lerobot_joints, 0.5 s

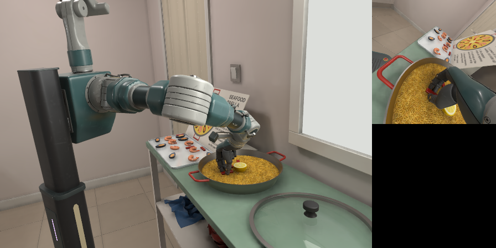R joints 75 106 -100 111 125 -49 -76, 317 -391 41, 0 1 -100, 51 86 1, 8, tips 15 33 124, 23 56 125, 6 56 125, -10 43 56, -22 42 51. Torso joints 704. Base. Camera -451 -848 475, 75 61 -27, 61 -79 -7
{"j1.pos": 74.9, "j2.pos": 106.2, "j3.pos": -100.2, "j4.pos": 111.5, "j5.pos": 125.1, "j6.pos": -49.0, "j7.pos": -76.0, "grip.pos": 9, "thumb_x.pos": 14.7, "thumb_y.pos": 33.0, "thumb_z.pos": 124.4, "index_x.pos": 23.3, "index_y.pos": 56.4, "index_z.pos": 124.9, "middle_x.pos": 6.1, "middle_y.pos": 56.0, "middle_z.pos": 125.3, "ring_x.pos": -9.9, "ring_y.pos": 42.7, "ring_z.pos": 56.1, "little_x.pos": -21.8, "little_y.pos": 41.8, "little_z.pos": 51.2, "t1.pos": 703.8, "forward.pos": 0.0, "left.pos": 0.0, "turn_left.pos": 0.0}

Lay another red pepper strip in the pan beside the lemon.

{"j1.pos": 75.2, "j2.pos": 107.4, "j3.pos": -98.0, "j4.pos": 112.4, "j5.pos": 124.8, "j6.pos": -51.1, "j7.pos": -74.4, "grip.pos": 14, "thumb_x.pos": 14.6, "thumb_y.pos": 29.9, "thumb_z.pos": 124.7, "index_x.pos": 23.5, "index_y.pos": 59.8, "index_z.pos": 125.3, "middle_x.pos": 6.2, "middle_y.pos": 59.5, "middle_z.pos": 125.7, "ring_x.pos": -10.2, "ring_y.pos": 42.1, "ring_z.pos": 56.3, "little_x.pos": -21.3, "little_y.pos": 41.5, "little_z.pos": 51.2, "t1.pos": 703.7, "forward.pos": 0.0, "left.pos": 0.1, "turn_left.pos": 0.0}
